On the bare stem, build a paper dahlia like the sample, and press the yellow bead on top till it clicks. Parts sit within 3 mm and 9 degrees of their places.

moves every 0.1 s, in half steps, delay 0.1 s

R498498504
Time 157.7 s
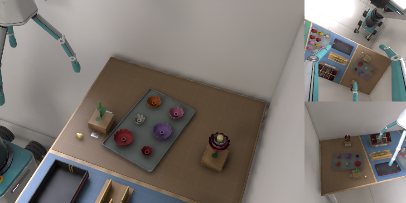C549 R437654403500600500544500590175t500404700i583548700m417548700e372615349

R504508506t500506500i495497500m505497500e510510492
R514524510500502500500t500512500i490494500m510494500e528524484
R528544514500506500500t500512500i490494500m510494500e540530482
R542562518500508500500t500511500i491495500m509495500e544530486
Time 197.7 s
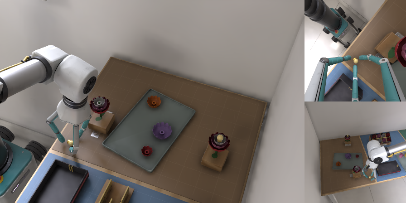C549 R446740416478597507594523476031t500478700i519511700m481511699e401632351

R510500494522530558500e556582488
R510502496524524558500e556594486
R508502496522522554500e550606480
R506502498518518544500m499501501e540600480
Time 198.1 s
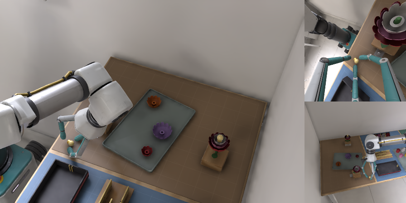C549 R446740416451584525576555465031t500478700i519511700m481511699e410644349

R504502498514514534500m499501501
Re518556490
hold
R498498502
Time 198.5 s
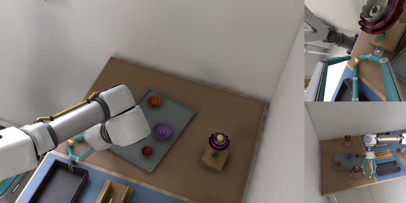C549 R446739416439571535562570465032t500478700i519511700m481511700e415657346

hold
hold
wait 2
R500498502500502500500
R498498502500504502500m500500499
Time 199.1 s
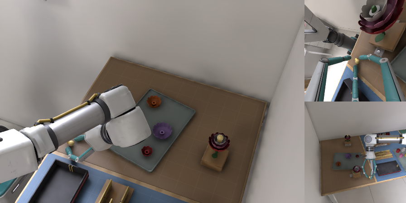C549 R446739416439571535562570465032t500478700i519511700m480511700e415659346

R498498502500508502500
R496496500500512500500e488516480
R496496500500516500500
R496496500500518500500e480522470
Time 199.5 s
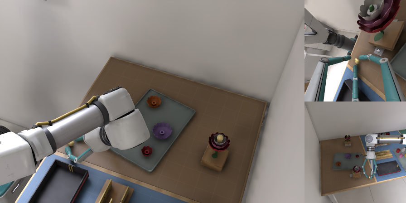C549 R445739416440570538559571462032t500478700i519511700m481511699e414659344

R496498502500514500500
R498498502500510500500
hold
hold
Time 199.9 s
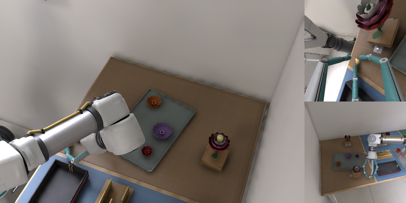C549 R445739416443570543556571458032t500478700i519511700m481511699e411661340

R498498502
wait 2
Rt500490501i493497500m505497501
Rt500487502
Rt500487502i493496500m506497501
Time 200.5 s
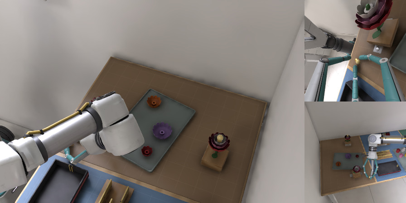C549 R445739416444570543556571457032t500475700i518510700m481511699e411661340

Rt500489501i497498500m505497500
Rt500491500
Rt500492500i498499500m504498499
Rt500492499i497499499m505498498
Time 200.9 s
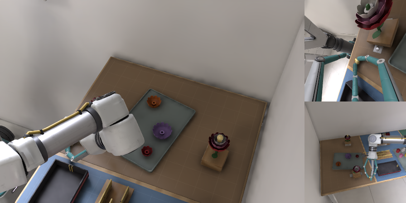C549 R445739416444570543556571457034t500459702i513507700m487507700e411661340

Rt500492499i495499498m506498497
Rt500492499i494499498m506498497
Rt500492499i492499498m506500498
Rt500494499i491499497m506501499
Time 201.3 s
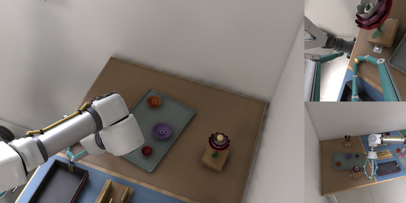C549 R445739416444570543556571457039t500448701i513507700m489505699e411661340

hold
hold
R500484502496502498500
R498470504494502494500
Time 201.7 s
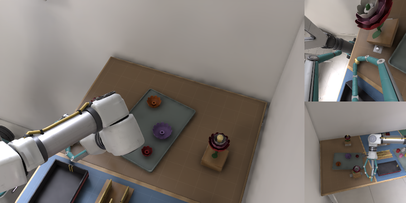C549 R445739416444570543556571457043t500442700i512507699m488506699e411661340

R498448504488502490500
R498434508484502486500
R500416514476506478500
R502406522470506472500e464400528
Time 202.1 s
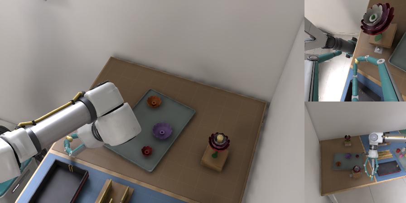C549 R445733416447575540559566453044t500442700i512507699m488506699e408655340

R508406532462508464500
R514418542456510458500
R518440550452510454500
R520458556450510454500e488416572
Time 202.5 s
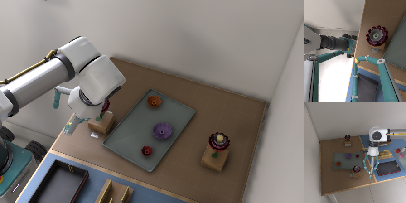C549 R448719419465590525567543439044t500442700i512507699m488506699e402637347

R522470558450510454500e502434576
R524478560452512454500e516452578
R524480560452512452500e524462582
R524482562452510452500e536476586
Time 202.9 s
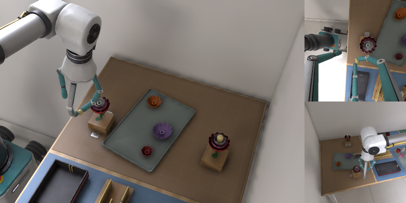C549 R453714426491600498569505428044t500442700i512507699m488506699e401624360

R524484560452510452500e544486592
R522484558456510456500e548494600
R520486552460508460500e538492598
R518490544466508466500e524486600
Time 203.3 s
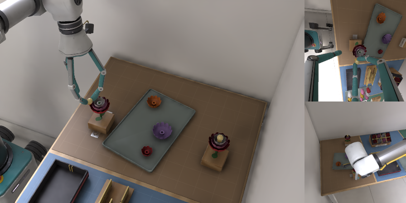C549 R459711434516594470561467428044t500442700i512507699m488506699e408620376

R516504528474506474500
R514516512482504482500
R510520502
R506516496
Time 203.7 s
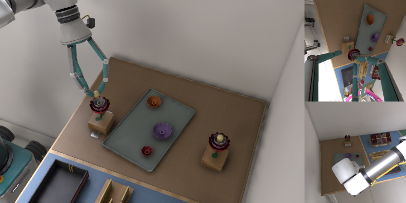C549 R463711438529584454551446433044t500442700i512507699m488506699e411618391

R504510498
R500504500
hold
hold
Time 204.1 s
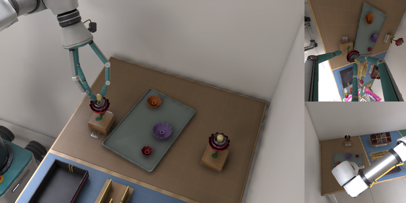C549 R464713437531583453550444434044t500442700i512507699m488506699e412618392

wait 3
R500502502
R500508502
R498510502
R498508502
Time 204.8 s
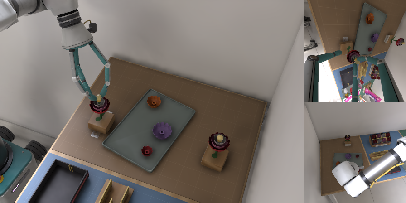C549 R464713437531583453550444434044t500442700i512507699m488506699e412619392

R498506502
R500506502
hold
hold
